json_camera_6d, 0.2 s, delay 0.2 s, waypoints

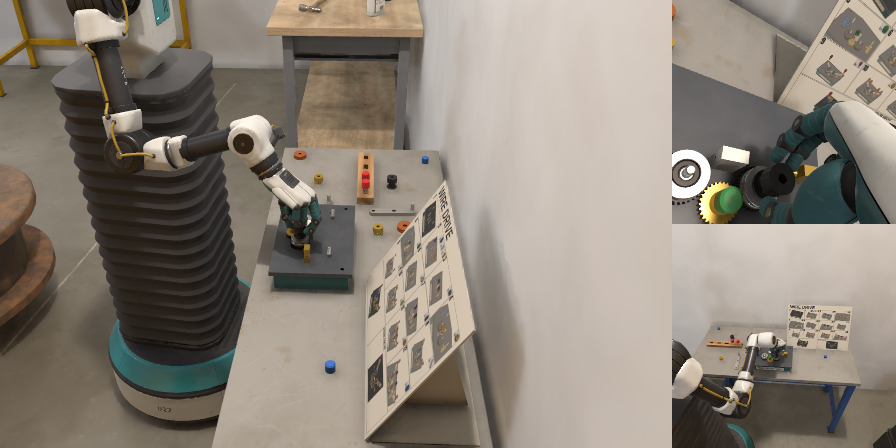R -81 2 1380, -1 83 56, 92 22 -32, 30, tips 15 24 124, 24 69 125, 6 69 125, -10 40 64, -21 39 57. Base. Camera 1696, 0 -82 -57
{"arm": {"position": [-0.081, 0.002, 1.380], "rotation": [0.391, -0.510, 0.766, 0.920, 0.224, -0.320], "gripper": 0.030, "thumb": [0.015, 0.024, 0.124], "index": [0.024, 0.069, 0.125], "middle": [0.006, 0.069, 0.125], "ring": [-0.010, 0.040, 0.064], "little": [-0.021, 0.039, 0.057]}, "base": [0.000, 0.000, 0.000]}

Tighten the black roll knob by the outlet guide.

{"arm": {"position": [-0.081, 0.002, 1.381], "rotation": [-0.448, -0.501, 0.741, 0.894, -0.248, 0.373], "gripper": 0.029, "thumb": [0.014, 0.025, 0.124], "index": [0.024, 0.069, 0.125], "middle": [0.006, 0.069, 0.125], "ring": [-0.010, 0.040, 0.065], "little": [-0.021, 0.039, 0.059]}, "base": [0.000, 0.000, 0.000]}
